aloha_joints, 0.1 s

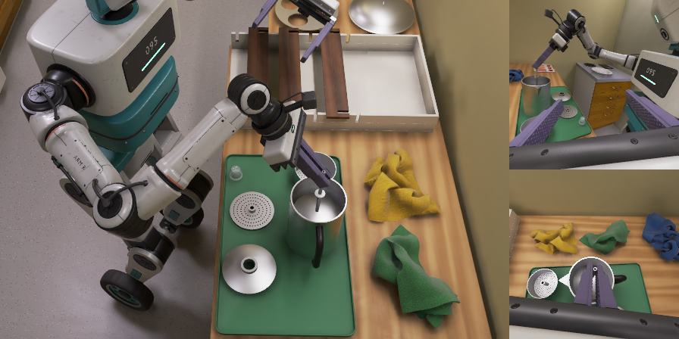R joints 90 31 -64 95 -115 92 45, 606 -117 247, 57 13 -81, 22 -97 0, 7. L joints 35 57 -10 101 -38 88 -37, 383 187 289, -14 -97 -18, -94 7 34, 128. Torso joints 352. Camera 744 -749 1146, -24 53 -81, 91 42 0
[0.607, 0.992, -0.171, 1.767, -0.670, 1.531, -0.650, 1.00, 1.570, 0.541, -1.117, 1.660, -2.007, 1.599, 0.783, 0.05, 0.352]

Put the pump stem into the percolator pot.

[0.607, 0.992, -0.172, 1.767, -0.670, 1.531, -0.650, 1.00, 1.492, 0.571, -1.147, 1.714, -2.060, 1.540, 0.811, 0.00, 0.352]
